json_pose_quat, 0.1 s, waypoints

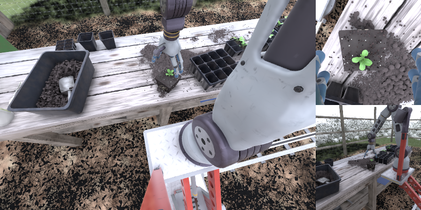R 598 39 1075, 4 1 -100, 80 59 4, 126, tips 19 -74 147, 18 74 147, -18 74 146, -18 -74 147. Base. Camera 207 176 1470, 42 -10 -90, -22 -97 0
{"arm": {"position": [0.598, 0.039, 1.075], "rotation": [0.014, 0.451, 0.892, 0.014], "gripper": 0.126, "thumb": [0.019, -0.074, 0.147], "index": [0.018, 0.074, 0.147], "middle": [-0.018, 0.074, 0.146], "ring": [-0.018, -0.074, 0.147]}, "base": [0.000, 0.000, 0.000]}

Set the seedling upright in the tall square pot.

{"arm": {"position": [0.598, 0.027, 1.033], "rotation": [0.004, 0.459, 0.888, 0.002], "thumb": [0.019, -0.074, 0.146], "index": [0.018, 0.074, 0.146], "ring": [-0.018, -0.075, 0.146]}, "base": [0.000, -0.001, 0.000]}
